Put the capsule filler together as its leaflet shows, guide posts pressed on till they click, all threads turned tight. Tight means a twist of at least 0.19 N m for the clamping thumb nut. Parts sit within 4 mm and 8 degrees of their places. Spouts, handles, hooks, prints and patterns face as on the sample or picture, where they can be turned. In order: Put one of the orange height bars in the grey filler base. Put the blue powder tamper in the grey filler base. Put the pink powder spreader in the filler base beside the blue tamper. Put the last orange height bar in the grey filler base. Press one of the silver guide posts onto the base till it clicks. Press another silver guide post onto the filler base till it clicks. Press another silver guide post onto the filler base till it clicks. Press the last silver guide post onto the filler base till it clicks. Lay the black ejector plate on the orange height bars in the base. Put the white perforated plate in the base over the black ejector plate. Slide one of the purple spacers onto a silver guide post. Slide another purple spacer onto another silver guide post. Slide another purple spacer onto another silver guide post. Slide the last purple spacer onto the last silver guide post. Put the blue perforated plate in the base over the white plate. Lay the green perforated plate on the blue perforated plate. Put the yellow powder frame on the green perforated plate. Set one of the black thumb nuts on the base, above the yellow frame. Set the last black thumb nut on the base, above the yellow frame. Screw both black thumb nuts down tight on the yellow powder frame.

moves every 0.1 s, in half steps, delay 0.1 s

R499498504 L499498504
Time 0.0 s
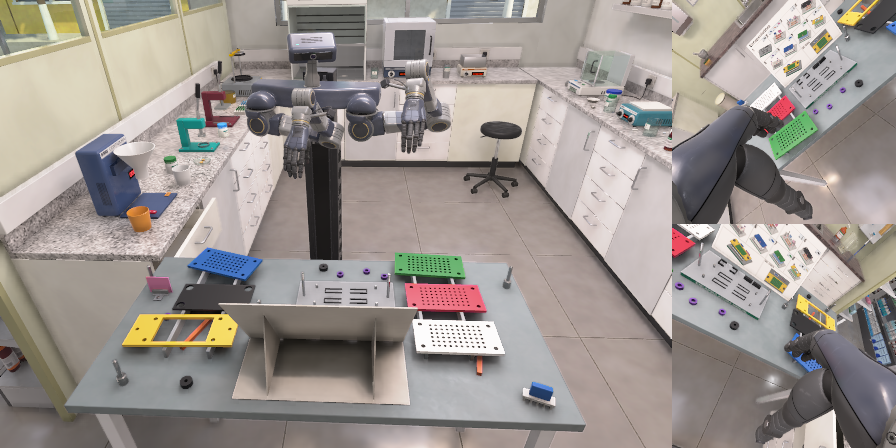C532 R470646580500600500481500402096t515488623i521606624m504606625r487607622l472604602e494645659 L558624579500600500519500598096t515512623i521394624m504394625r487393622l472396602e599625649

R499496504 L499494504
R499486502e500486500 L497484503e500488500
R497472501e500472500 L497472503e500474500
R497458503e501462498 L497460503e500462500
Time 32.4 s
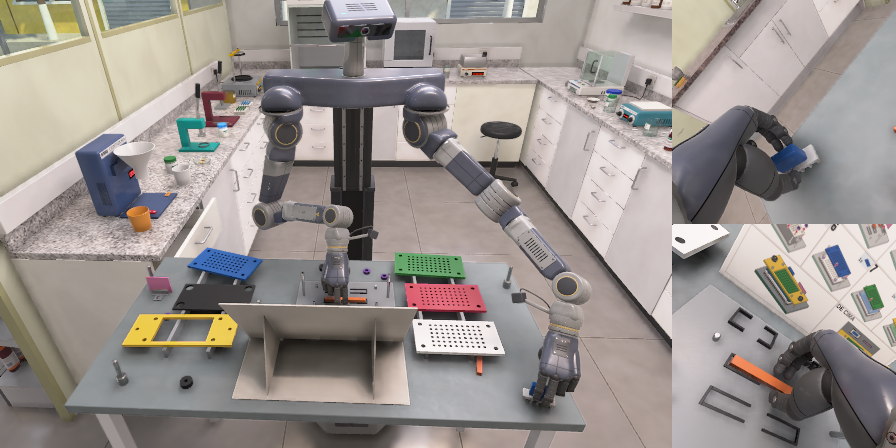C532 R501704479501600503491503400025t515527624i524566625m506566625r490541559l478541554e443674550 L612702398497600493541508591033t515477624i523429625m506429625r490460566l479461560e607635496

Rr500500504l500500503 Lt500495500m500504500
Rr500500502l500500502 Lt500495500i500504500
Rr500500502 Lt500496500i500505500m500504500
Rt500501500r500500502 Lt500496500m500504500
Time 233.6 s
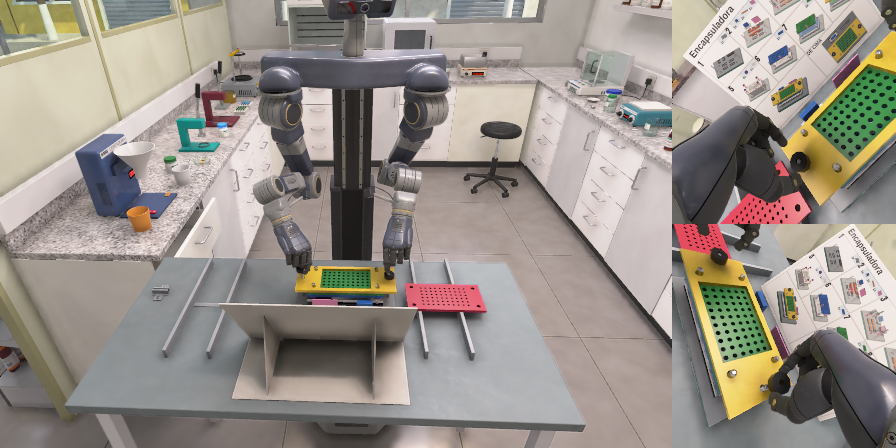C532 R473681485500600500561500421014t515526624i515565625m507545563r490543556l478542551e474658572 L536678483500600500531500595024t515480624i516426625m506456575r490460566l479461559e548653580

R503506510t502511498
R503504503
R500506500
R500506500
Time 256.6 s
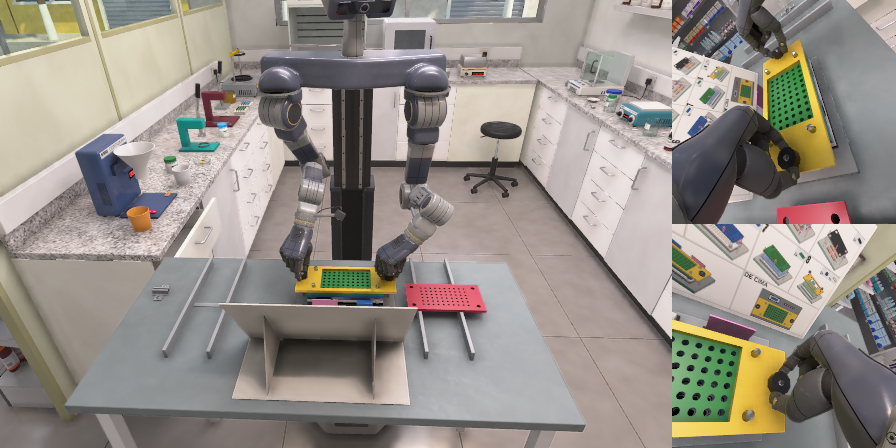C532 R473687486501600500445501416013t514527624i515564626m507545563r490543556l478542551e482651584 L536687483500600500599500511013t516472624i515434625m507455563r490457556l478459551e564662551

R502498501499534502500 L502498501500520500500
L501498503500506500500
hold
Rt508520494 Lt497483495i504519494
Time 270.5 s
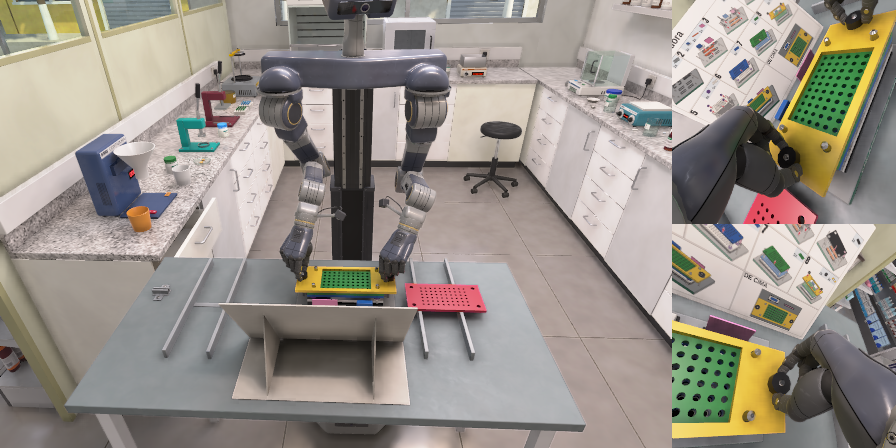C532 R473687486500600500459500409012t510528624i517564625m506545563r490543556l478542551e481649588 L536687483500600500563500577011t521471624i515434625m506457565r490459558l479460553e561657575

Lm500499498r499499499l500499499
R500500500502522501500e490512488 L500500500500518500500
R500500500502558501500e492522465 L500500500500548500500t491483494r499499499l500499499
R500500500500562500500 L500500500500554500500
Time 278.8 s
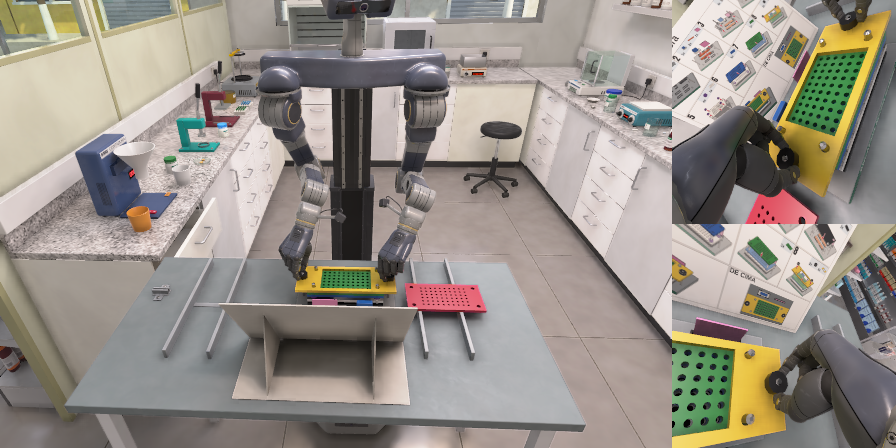C532 R472687487500600500449500414010t509529624i516563625m507544563r490542556l478542551e476651586 L536687483501600500576499565011t519471624i515434625m506455563r490457556l478458551e563659568

L502500501499550502500t492483494i503518494
hold
Lt486485494
L499500504500504500500
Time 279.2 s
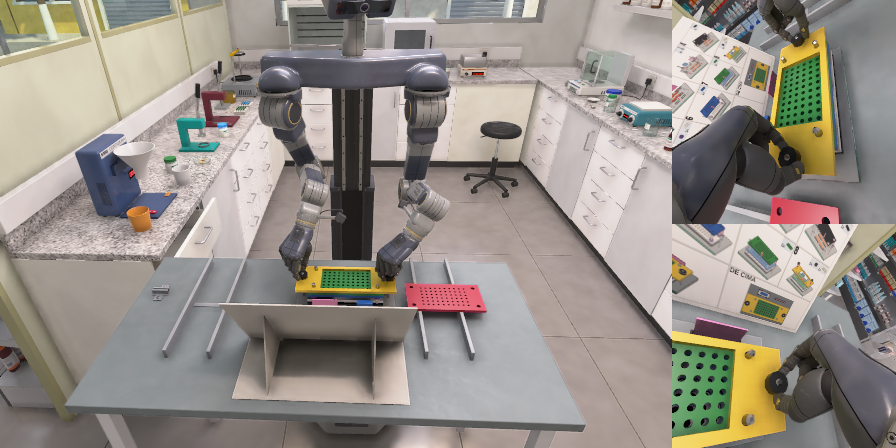C532 R472687487499600500449500414010t509529624i516563625m507544563r490542556l478542551e476651586 L536687483500600499591500541010t524470624i515434625m506455563r490457556l478458551e563661562

R509498499500494500500 L499500502500498500500
R509500499501470498500 L501500503502472501500t485485495
R509500499501450498500t512514497i501489497r500501500 L503498497500448500500t494489497i503514496e489488547
R504498500500462500500t501505499i500496499 L503498499500462500500t505497499i501503499
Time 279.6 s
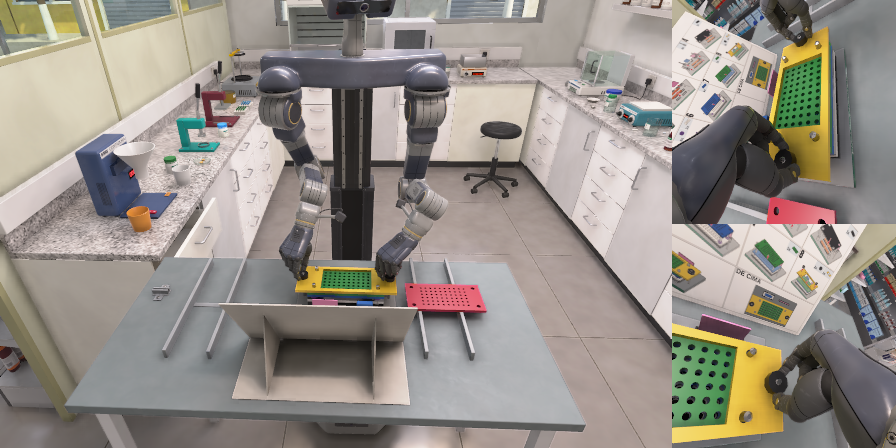C532 R473688487500600501463501407011t513528624i516563625m507544563r490542556l478542551e474651588 L536688483500600500584500554009t512469623i515436624m506455563r490457556l478458551e562659568

Rt495500499i500501500r500499500 L502498501498486499500t510502501i500497501
Rt495498500i501502500r500499500 Lt509503500i498496500
Rt497497500i501503500 Lt506505500i499495500
Rt499496500i501504500 Lt503506500i499495500
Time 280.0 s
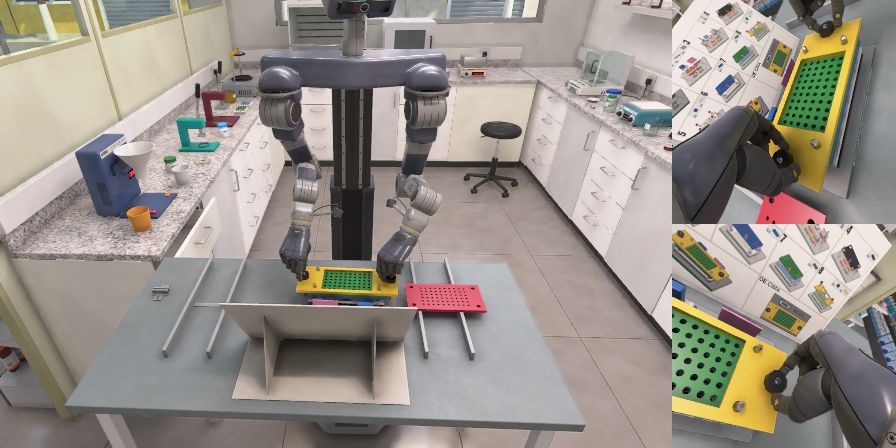C532 R473687486500600501474501404014t510526624i516565625m507544563r490541556l478542551e474651588 L536687483500600500578500563012t521471624i515433625m506455563r490457556l478458551e562659570

Rt502490500i500511500m500499505r500499504l500500503 Lt498510501i500490500m500501505r500502504l500501502
Rt504492500i499509500m500499506l500499503 Lt495509501m500502507r500501503l501502505
Rt504494500i499507500m500500506r500499507l501498506 Lt494507500i500495500m500502507r500502507l500501504
Rt503498500m500500506l500499503 Lt496503500m500500506r500501504
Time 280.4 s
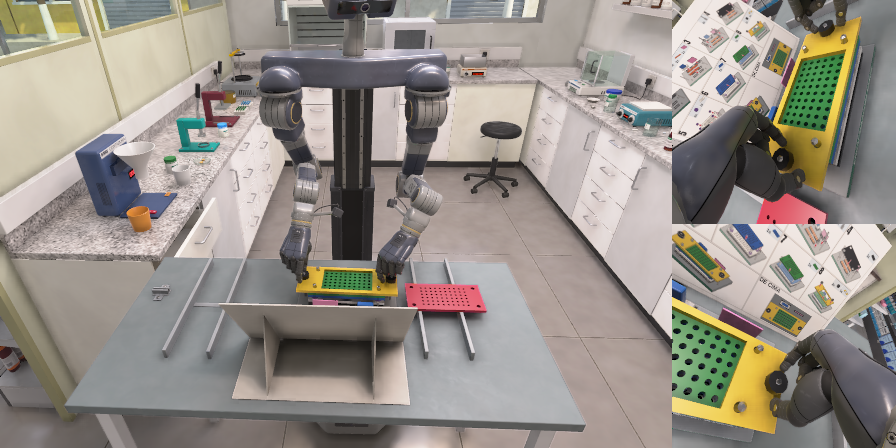C532 R473687486500600501474501404027t512518624i516575625m507543568r490540560l478541553e474651588 L536687483501600500578500563026t519481624i515423625m506456568r490459559l478460554e562659570

Rm500500505r500500504 Lt497501500m500500505l500500502
Rm500500504r500500502l500500502 Lt498501500r500500502
Rt501500500r500500502 Lr500500502
Rr500500502 Lr500500502l500500502
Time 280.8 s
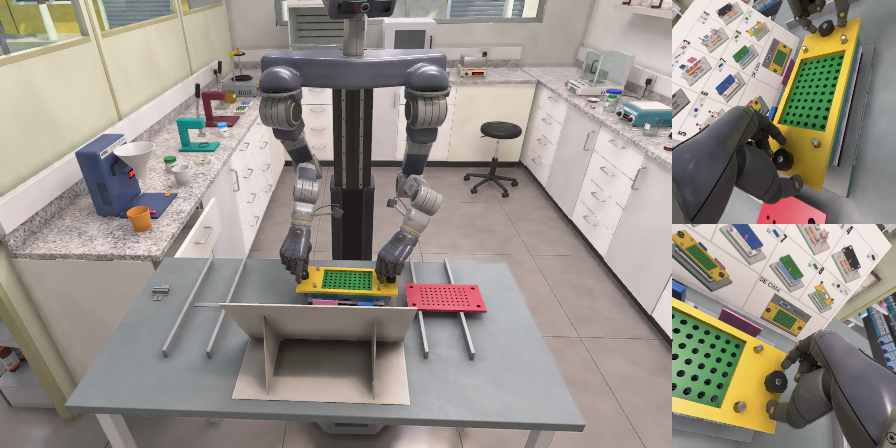C532 R473687486500600501474501404029t514517624i516576625m507544574r490540565l478540558e474651588 L536687483501600500578500563028t515483624i515423625m506457574r490460563l478460557e562659570

R499496502l500500501 L499496502r500500502
R499482502l500500501 L499482502r500500502
R499464502 L501464503l501500501
R492446504500496500500 L508446503500498500500
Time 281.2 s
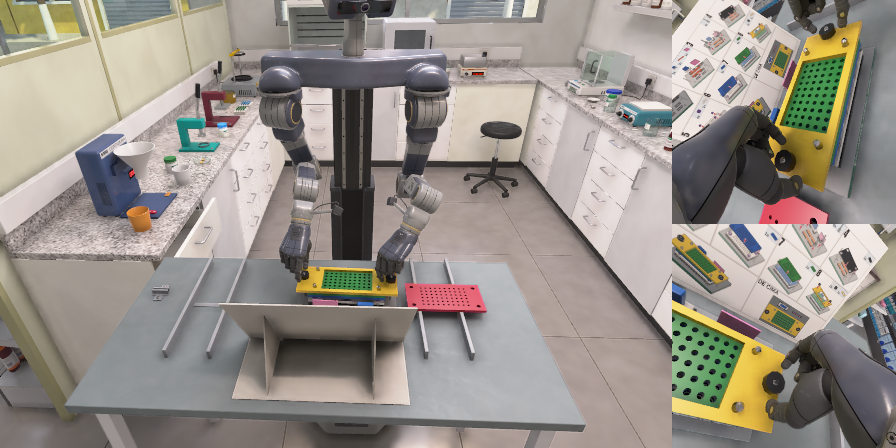C532 R473683486500600501474501404029t515517624i516576625m507544574r490540566l478540559e473652587 L536683483501600500578500563029t515483624i515423625m506457574r490460566l478460559e562659568

R483434506500492500500 L518434504500494500500
R463432514500486500500l501499501 L536432511500488500500l500501501
R446436519500480500500 L552436515502482501500
R444442520500480500500 L558442517502480501500
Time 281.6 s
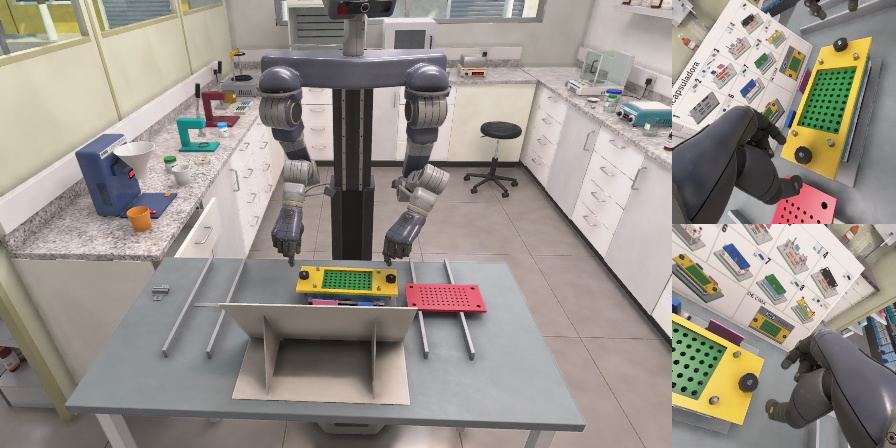C532 R465669489500600500484500401029t515517624i516576625m507544574r490540566l479539560e472654583 L543669485500600500572500570029t515483624i515423625m506457574r490460566l478461560e561660564

R449450517500480500500 L552450515500482500500
R458462515500484500500 L541462511500488500500
R471472510500488500500 L530472507500492500500
R485484507 L517486506
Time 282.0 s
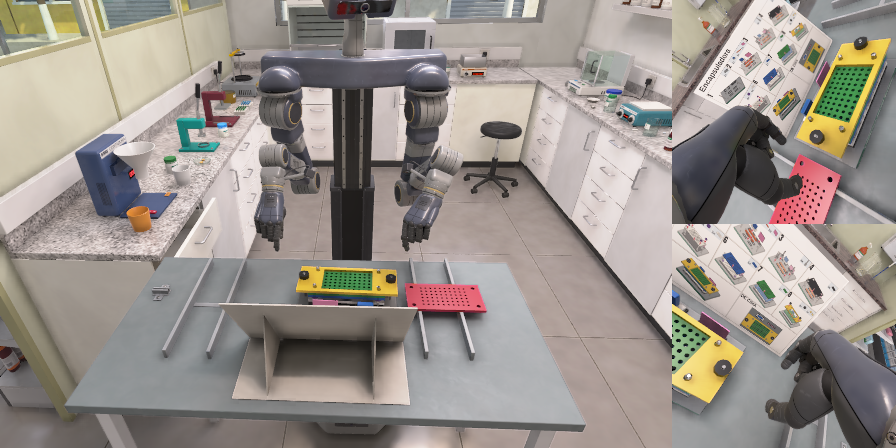C532 R456660492500600500496500400029t515517624i516576625m507544574r490540566l479539560e472657575 L553660487500600499564501577029t515483624i515423625m506457574r490460566l478461560e561661559

L505496504501498498500
hold
hold
hold
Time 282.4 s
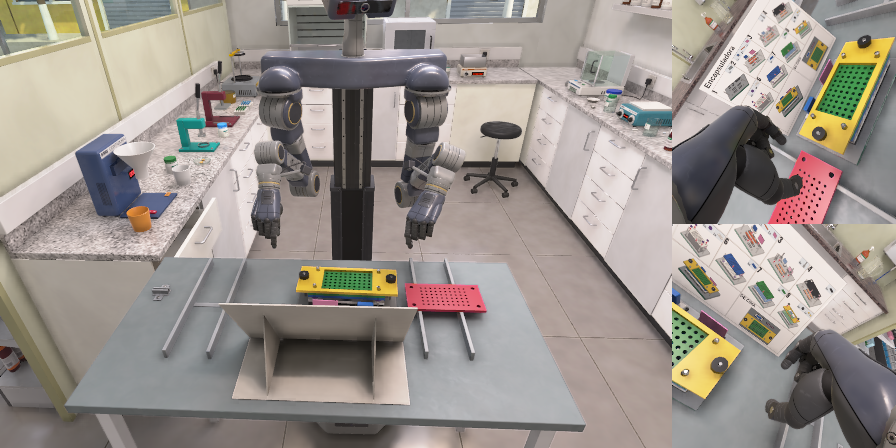C532 R456660492500600500496500400029t515517624i516576625m507544574r490540566l479539560e472658574 L553660487501600500563500577029t515483624i515423625m506457574r490460566l478461560e561661559

hold
L500498500
R497500501
hold
hold
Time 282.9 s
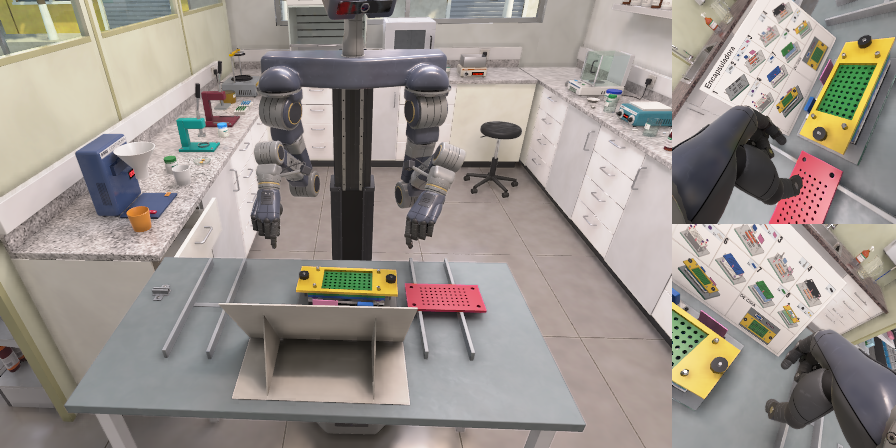C532 R455660492500600500496500400029t515517624i516576625m507544574r490540566l479539560e472658573 L553660487501600500563500577029t515483624i515423625m506457574r490460566l478461560e561661558

hold
hold
hold
hold
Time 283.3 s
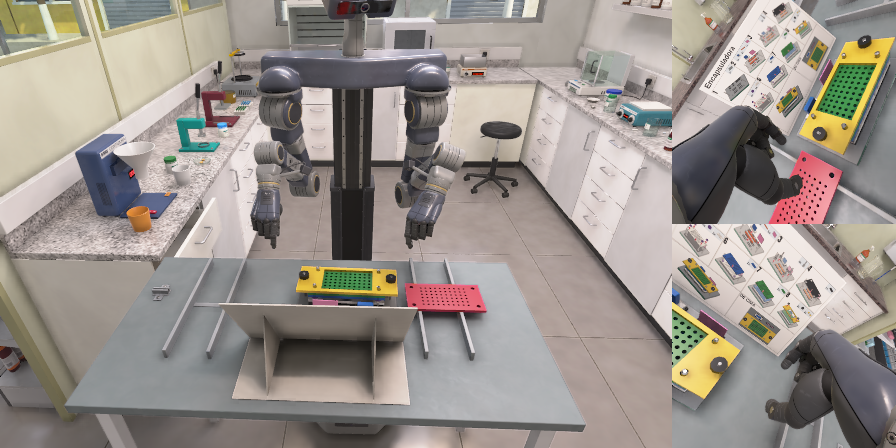C532 R455660492500600500496500400029t515517624i516576625m507544574r490540566l479539560e472658573 L553660487501600500563500577029t515483624i515423625m506457574r490460566l478461560e561661558

hold
hold
hold
hold
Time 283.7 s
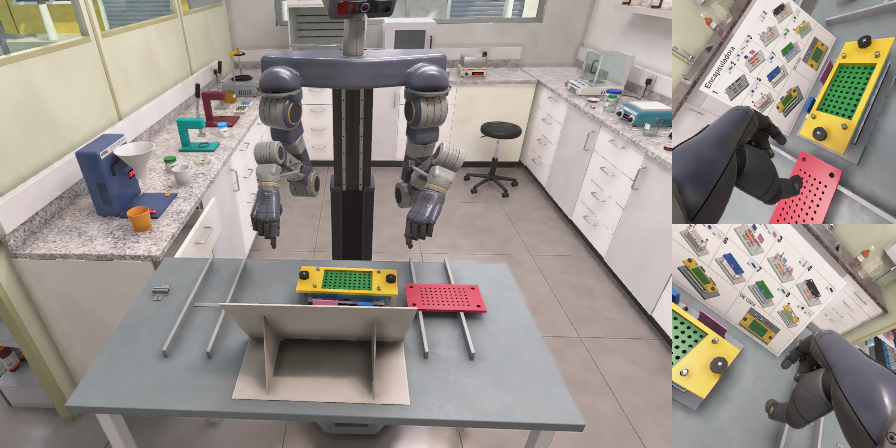C532 R455660492500600500496500400029t515517624i516576625m507544574r490540566l479539560e472658573 L553660487501600500563500577029t515483624i515423625m506457574r490460566l478461560e561661558

done
